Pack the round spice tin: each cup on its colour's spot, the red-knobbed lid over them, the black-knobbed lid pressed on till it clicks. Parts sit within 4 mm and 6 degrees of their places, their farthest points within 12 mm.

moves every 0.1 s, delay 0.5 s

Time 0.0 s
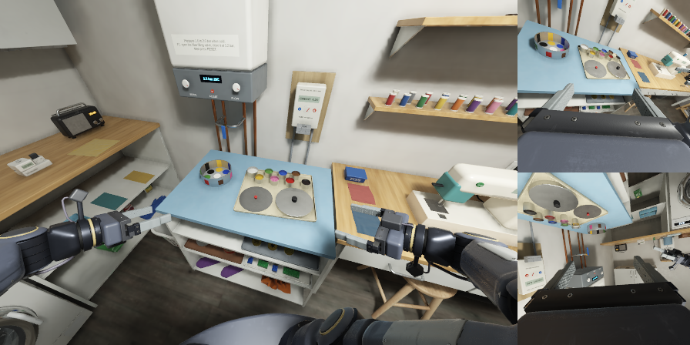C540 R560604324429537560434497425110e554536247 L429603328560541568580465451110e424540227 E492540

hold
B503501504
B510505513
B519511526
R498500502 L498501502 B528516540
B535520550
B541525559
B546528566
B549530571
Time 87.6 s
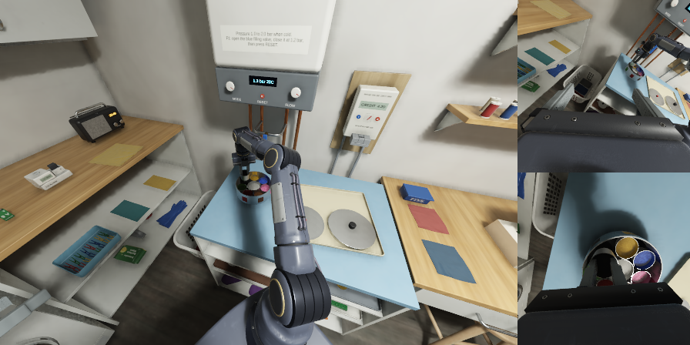C542 R480658423500600500597500522024e518583356 L387602273514541590593465502110e438539186 E459541

R500510499
R500509499
R500507499
R501505499
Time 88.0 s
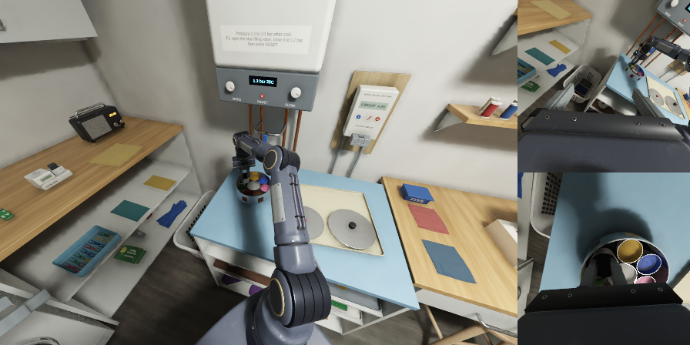C542 R480663423500600500597500522025e517585357 L387602273514541590593465502110e438539186 E459541

R501503499
R500502499
hold
R500500500500500500494
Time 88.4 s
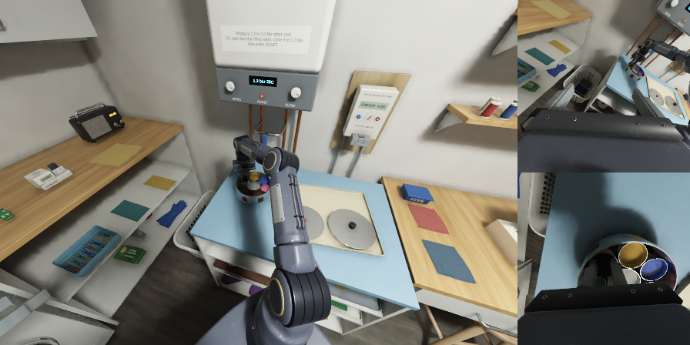C542 R480668423500600500597500522025e517587358 L387602273514541590593465502110e438539186 E459541

hold
R500500499
hold
R501500499500500500497
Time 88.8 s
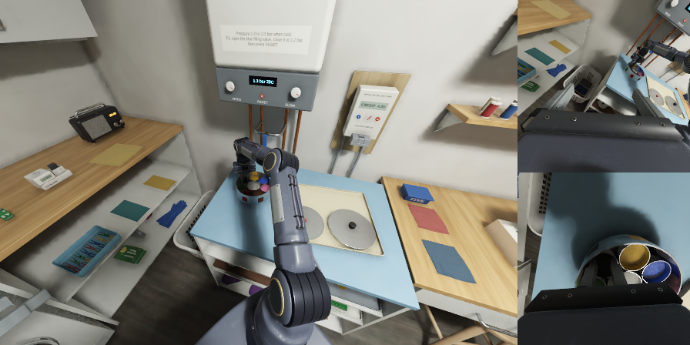C542 R480670423500600500597500522025e517587358 L387602273514541590593465502110e438539186 E459541

hold
hold
hold
hold
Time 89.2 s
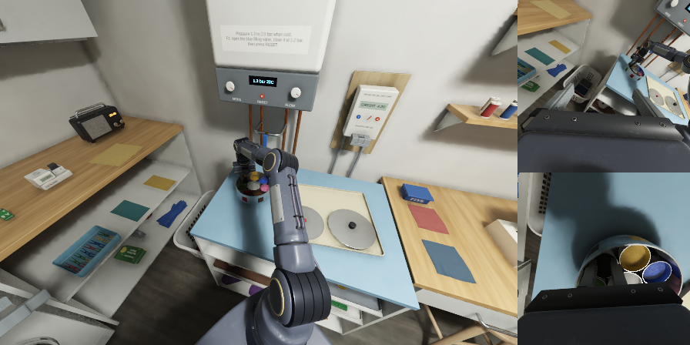C542 R480670423500600500597500522018e517588358 L387602273514541590593465502110e438539186 E459541

R500494499
R500487499501500500503
R501477499
R503471497
R509471492500502500500e512482492
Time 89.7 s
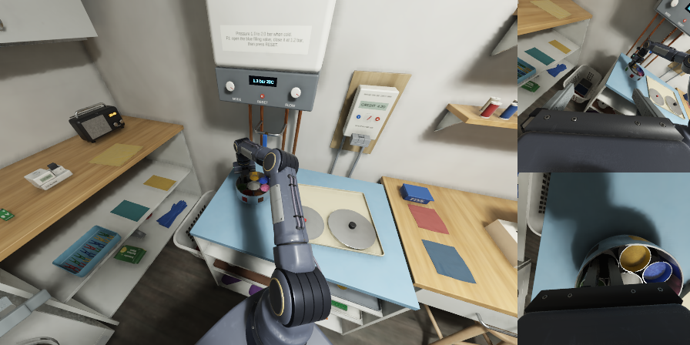C542 R480670423500600500597500522016e517588358 L387602273514541590593465502110e438539186 E459541

R517477485501504500503
R528485477503506500500
R536493469505508500503
R540498466505509499500
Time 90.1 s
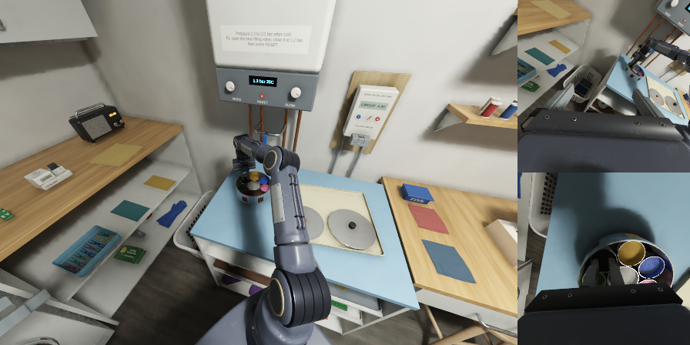C542 R481661423500600501597500522019e518583356 L387602273514541590593465502110e438539186 E459541

R541500465504509499503
R540501466504509500500
R541501465504509500500
R541501465504508500500
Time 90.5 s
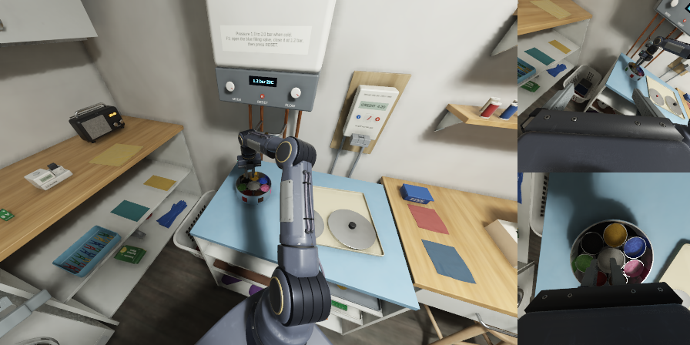C542 R492655414500600505599499514025e530569348 L387602273514541590593465502110e438539186 E459541

R540501466505508500505
R539501466505509499500
R541501465504509499503
R540501466504509500500
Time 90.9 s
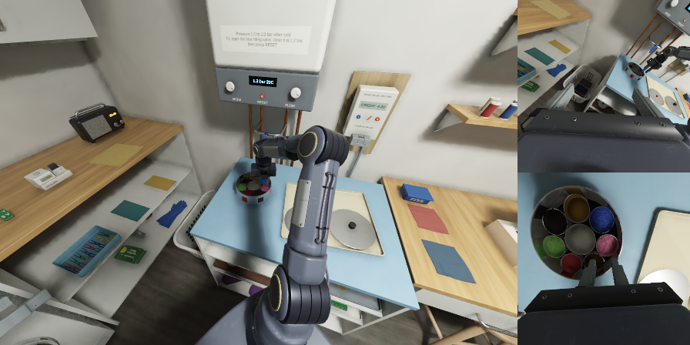C541 R510655399502599512600498500028e539555333 L387602273514541590593465502110e438539186 E459541

R540503467504509500503
R540507467504508499500
R536510469504508499500
R528511476504507500500
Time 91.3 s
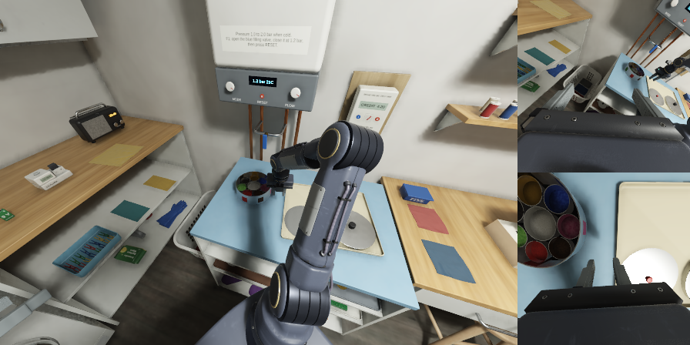C541 R528656385504598519599498486036e544546318 L387602273514541590593465502110e438539187 E459541

R520511484503505500500
R514509489502504499500
R509507491501503500503
R506503495500501500500
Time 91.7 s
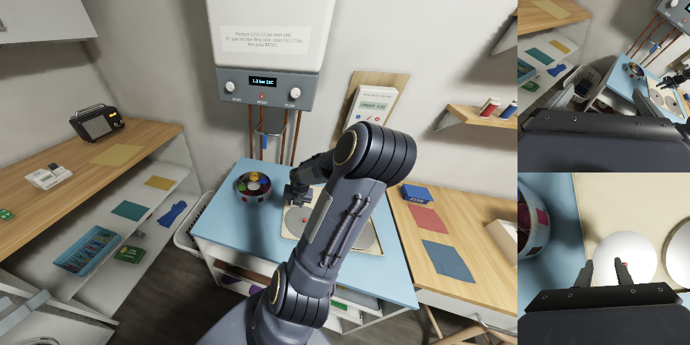C541 R544659371508597525596499474039e546542307 L387602273514541590593465502110e438539187 E459541

R504501497
R501500499
hold
hold
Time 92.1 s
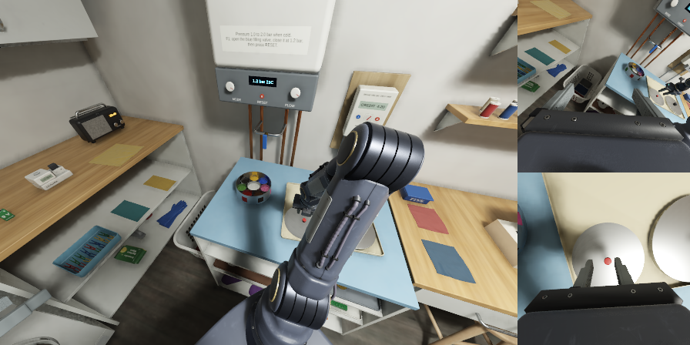C541 R551663365509596528595500467039e546542306 L387602273514541590593465502110e438539187 E459541

hold
hold
hold
hold
R500500500
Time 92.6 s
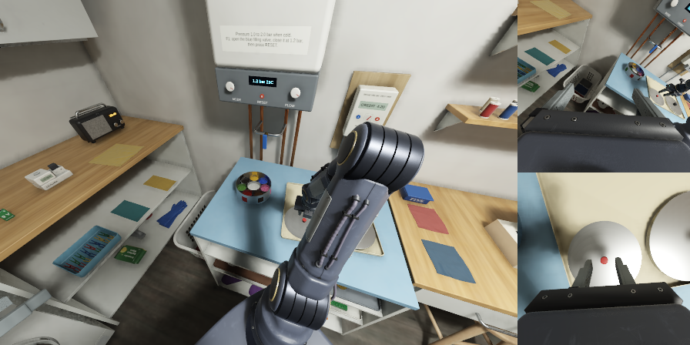C541 R552664365510596528595500467042e546542307 L387602273514541590593465502110e438539187 E459541

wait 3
R500504500500500500497
R500509500
R500513499
R501516499
R501516500500500500497e503508516
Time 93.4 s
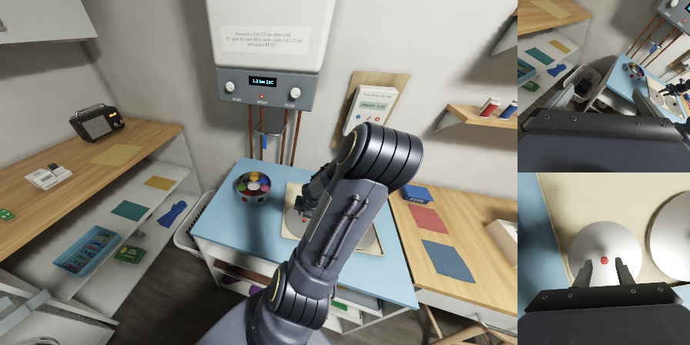C541 R552664365510596528595500467042e546542307 L387602273514541590593465502110e438539187 E459541

R500514500500500500496
R500510499
R500506499501500500471
R501503499
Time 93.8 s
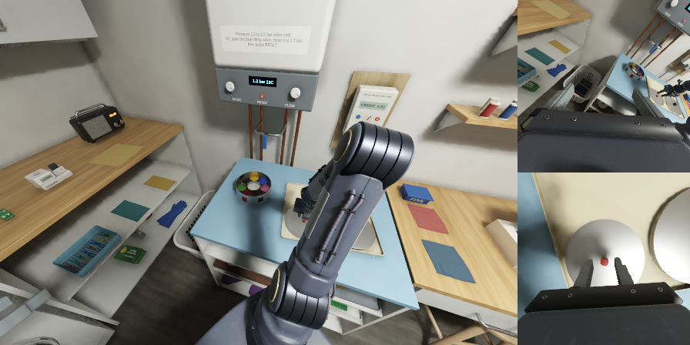C541 R552670365510596527595500467039e546544313 L387602273514541590593465502110e438539187 E459541

hold
hold
R500495500
R500487500
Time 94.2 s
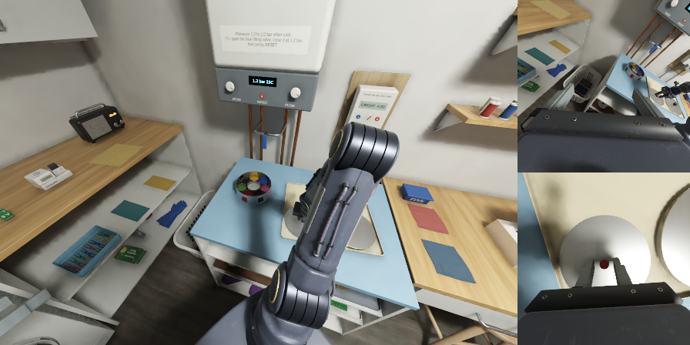C541 R552674365510596528595500467021e546546318 L387602273514541590593465502110e438539186 E459541

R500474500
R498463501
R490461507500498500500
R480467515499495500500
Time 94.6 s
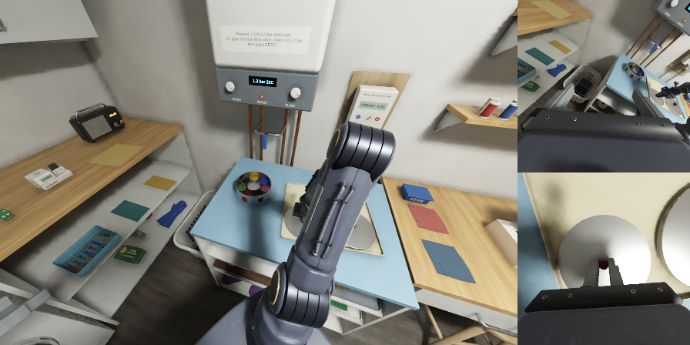C541 R552674365510596528595500467017e546546317 L387602273514541590593465502110e438539186 E459541

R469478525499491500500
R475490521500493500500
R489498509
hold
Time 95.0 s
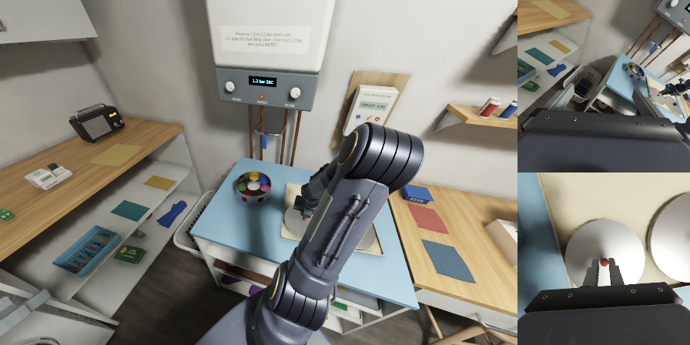C541 R550660367510595528595500468007e546541304 L387602274514541590593465502110e438539187 E459541

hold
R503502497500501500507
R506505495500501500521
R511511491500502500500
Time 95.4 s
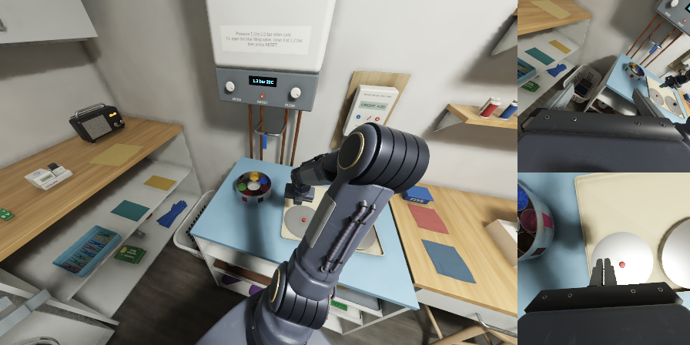C541 R541654374507596528597499477002e546541305 L387602273514541590593465502110e438539186 E459541

R515515488500503500534
R516515488500503500500
R513512490500503501509
R510509492
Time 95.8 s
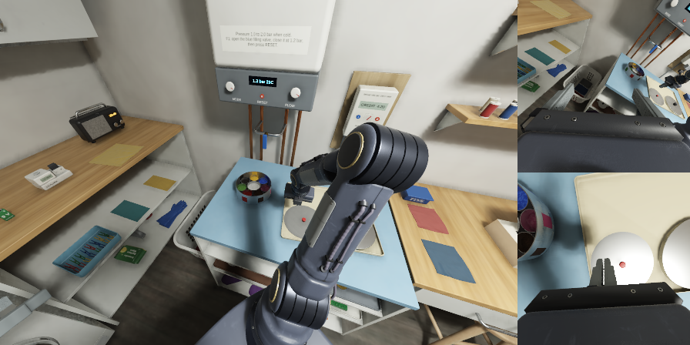C541 R542655373508596528597499476003e546541305 L387602273514541590593465502110e438539187 E459541

R507507494500502500500
R505504496
hold
R501500499
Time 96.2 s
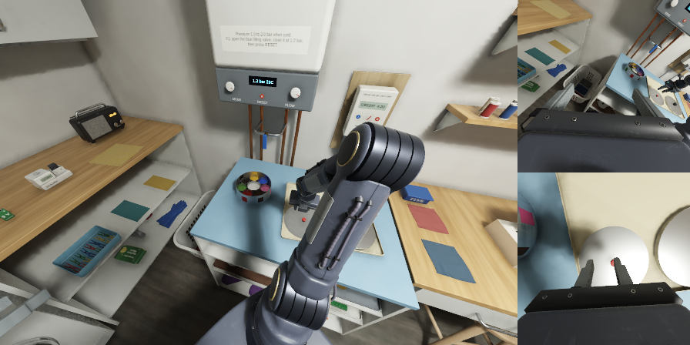C541 R548662369508596528596500472041e546542307 L387602273514541590593465502110e438539187 E459541

hold
hold
hold
R501503498
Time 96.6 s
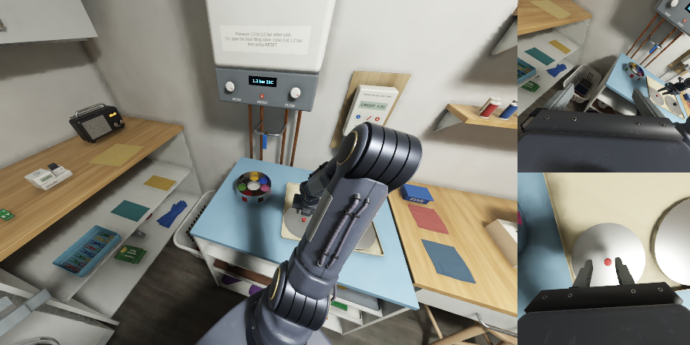C541 R550664367509596527595500470041e547542308 L387602273514541590593465502110e438539187 E459541

R502508497501501500497
R503514496
R504516495500501500500
R503516496
R501514499500501500497
R500510500
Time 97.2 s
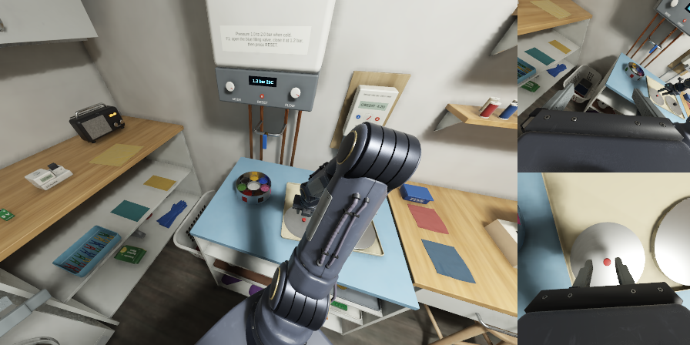C541 R551666366509596528595500469041e547543309 L387602273514541590593465502110e438539187 E459541

R500506500500500500472
R500503499
R501501499
hold
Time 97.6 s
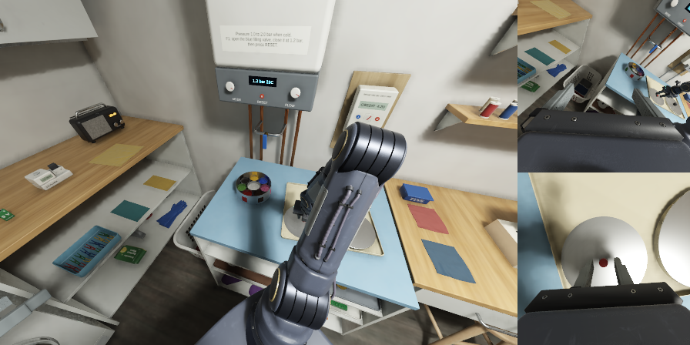C541 R552673365509596528595500468035e547546316 L387602273514541590593465502110e438539187 E459541

hold
R501495499
R501488499
R500474500
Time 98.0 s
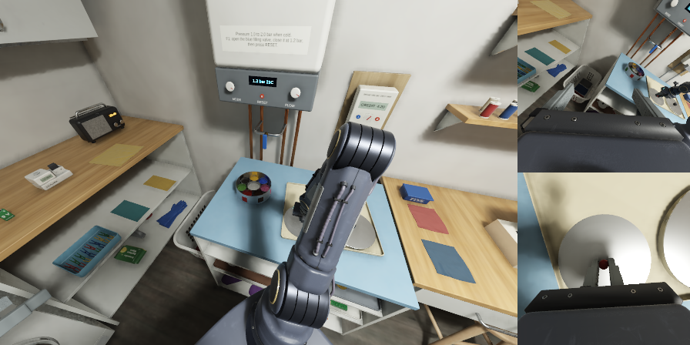C541 R552675365509596528595500468017e546547318 L387602273514541590593465502110e438539187 E459541

R497463502
R489462508500498500500
R480466515500495500500
R470476524500492500500
R462487531500489500500
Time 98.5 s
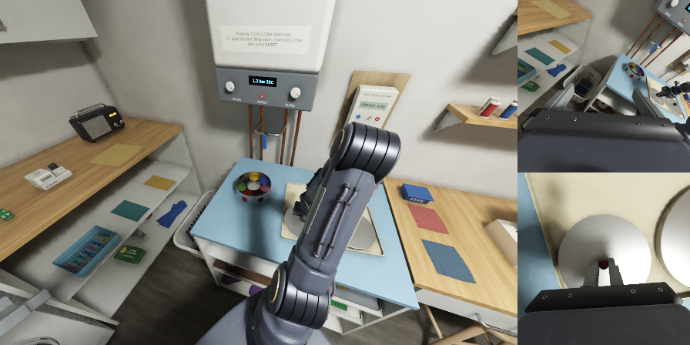C541 R552671365509596527595500468017e547544312 L387602273514541590593465502110e438539186 E459541

R458495535500488500500
R457498536501488500500
R457499534501489500500
R457499534501489500500e498515532
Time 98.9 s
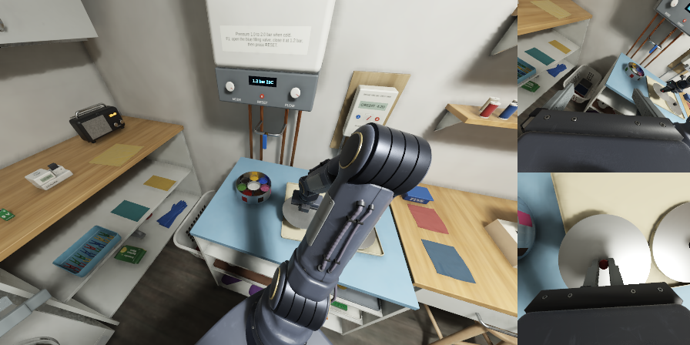C541 R546656370508596528596500473017e546541304 L387602273514541590593465502110e438539187 E459541

R457499534500488501500e496518533
R459500534500489501500e492519533
R458502533501489500500
R460504532501489500500
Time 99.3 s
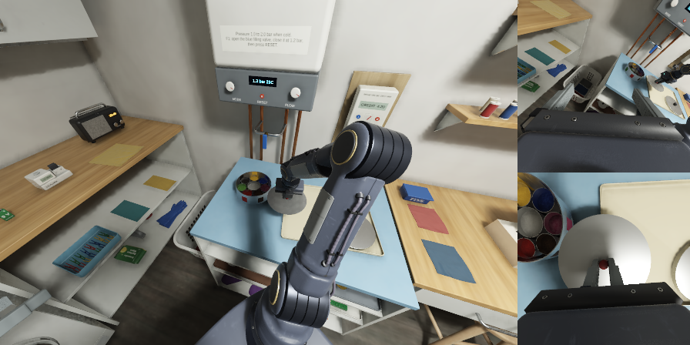C541 R527654385503596529600499490017e545545316 L387602273514541590593465502110e438539186 E459541

R468506525501490500500
R477506518501492500500
R484504512500495501500
R489503508500498501500
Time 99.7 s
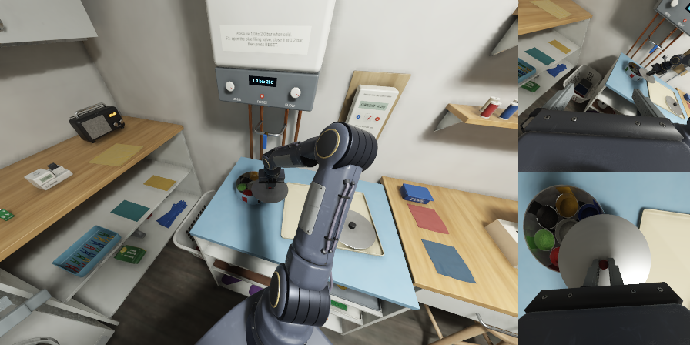C541 R508654401498596529600500507017e541554331 L387602273514541590593465502110e438539186 E459541

R494502505501499500500
R498500502
hold
hold
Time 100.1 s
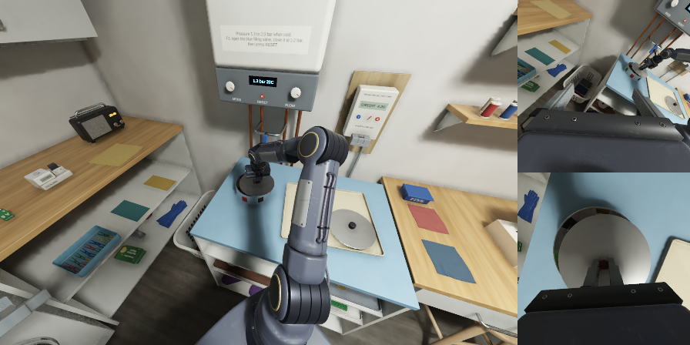C542 R495657411494596528598500521017e537561340 L387602273514541590593465502110e438539186 E459541

R500499499
hold
hold
R500502500
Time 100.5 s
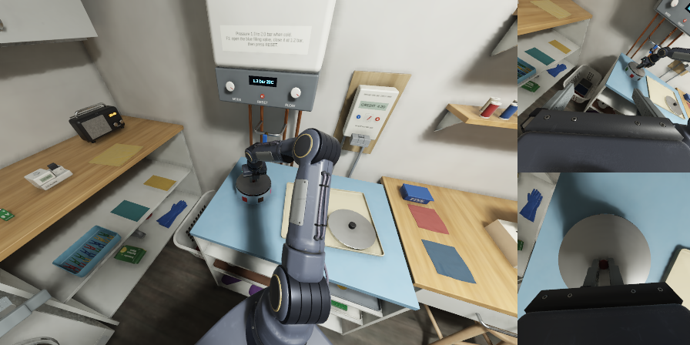C542 R492658413494596529597500522017e536562341 L387602273514541590593465502110e438539186 E459541

R500505500
R501507500
R501508499
R501509498
R500509499
R500507499
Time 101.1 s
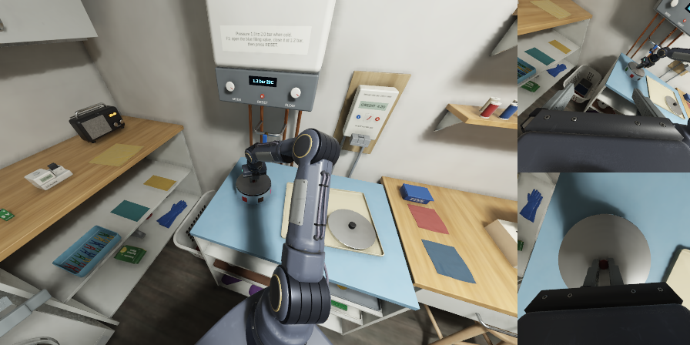C542 R492660413494596529597500522017e535563342 L387602273514541590593465502110e438539186 E459541

R500504499
R500501499
R500501499
hold
